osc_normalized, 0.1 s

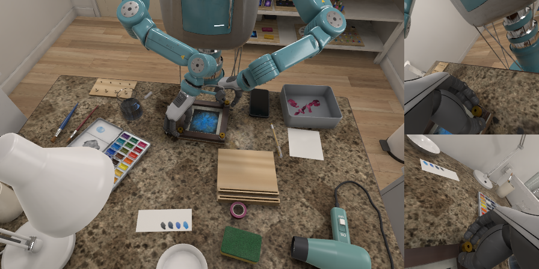R 588 -36 47, 0 0 -100, 71 -71 0, 24, tips 15 27 124, 24 66 125, 7 66 125. L 443 112 48, 0 0 -100, 42 91 0, 25, tips 15 -26 124, 24 -67 125, 7 -67 125. Base. Camera 1071 98 672, -60 -8 -80, -12 99 0

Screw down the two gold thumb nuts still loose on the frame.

[0.002, -0.001, 0.000, 0.000, 0.000, 0.160, 0.48, 0.000, 0.000, 0.000, 0.000, 0.000, 0.000, 0.000, 0.000, 0.000, -0.005, -0.002, -0.003, 0.000, 0.000, 0.160, 0.47, 0.000, 0.000, 0.000, 0.000, 0.000, 0.000, 0.000, 0.000, 0.000, 0.000, 0.000, 0.000]
